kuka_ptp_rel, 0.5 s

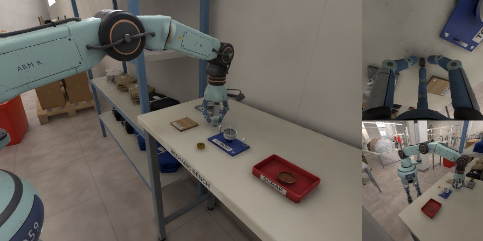R joints -28 65 38 -3 71 -168, 598 330 24, -1 0 -100, -95 -30 1, 26, tips 0 -21 146, 18 11 146, -18 10 146. Torso joints 286. Base. Camera 370 -346 390, 13 88 -46, 99 -16 -3

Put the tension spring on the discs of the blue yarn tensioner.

PTP_REL {A1 0.02, A2 0.08, A3 -0.15, A4 0.00, A5 0.07, A6 -0.02}
GRIP(14.0)
SET_thumb({thumb_x 0.0, thumb_y 7.0, thumb_z -0.6})
SET_index({index_x -5.6, index_y -2.4, index_z -0.2})
SET_middle({middle_x 5.7, middle_y -3.5, middle_z -0.2})
